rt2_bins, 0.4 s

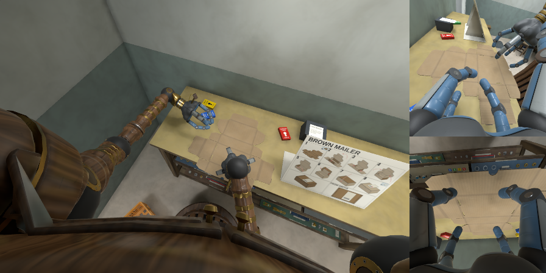R 418 -77 74, 37 -7 -93, 80 53 28, 130, tips 0 -75 179, 74 0 178, 0 75 179, -74 0 179. L 617 105 133, -27 -90 -33, -60 -12 79, 195, tips 0 147 156, 15 0 179, 0 -80 179, -20 0 179. Base. Camera 99 16 917, 48 11 -87, 22 -98 0

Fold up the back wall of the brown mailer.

0 118 128 109 125 129 136 85 128 128 128 128 128 128 128 128 128 128 128 128 133 125 115 128 128 128 0 128 128 128 128 128 128 128 128 128 128 128 128 128 128 128
